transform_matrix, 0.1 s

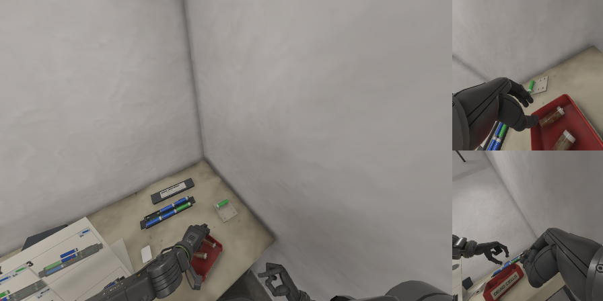R 211 -137 85, 31 95 -8, 90 -26 34, 0, tips 17 37 68, 15 37 103, 5 36 63, -8 34 56, -19 33 50. L 343 41 88, 23 -13 -96, -81 52 -27, 23, tips 13 -22 104, 20 -57 105, 5 -57 106, -8 -35 53, -18 -33 49. Base. Camera 133 -12 703, 74 -11 -66, -15 -99 0
right matrix: -0.301 0.903 0.308 0.211 0.181 -0.263 0.948 -0.137 0.936 0.341 -0.084 0.085; gripper: 0.000; thumb: 0.017 0.037 0.068; index: 0.015 0.037 0.103; middle: 0.005 0.036 0.063; ring: -0.008 0.034 0.056; little: -0.019 0.033 0.050
left matrix: -0.531 -0.814 0.233 0.343 -0.847 0.516 -0.127 0.041 -0.017 -0.265 -0.964 0.088; gripper: 0.023; thumb: 0.013 -0.022 0.104; index: 0.020 -0.057 0.105; middle: 0.005 -0.057 0.106; ring: -0.008 -0.035 0.053; little: -0.018 -0.033 0.049
base: 0.000 0.000 0.000

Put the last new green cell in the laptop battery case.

right matrix: -0.300 0.903 0.307 0.212 0.180 -0.263 0.948 -0.137 0.937 0.339 -0.084 0.084; index: 0.015 0.038 0.104; little: -0.019 0.032 0.050
left matrix: -0.772 -0.616 0.155 0.380 -0.632 0.771 -0.082 0.010 -0.069 -0.162 -0.984 0.097; gripper: 0.022; thumb: 0.013 -0.023 0.104; index: 0.019 -0.057 0.105; ring: -0.008 -0.034 0.054; little: -0.017 -0.033 0.049
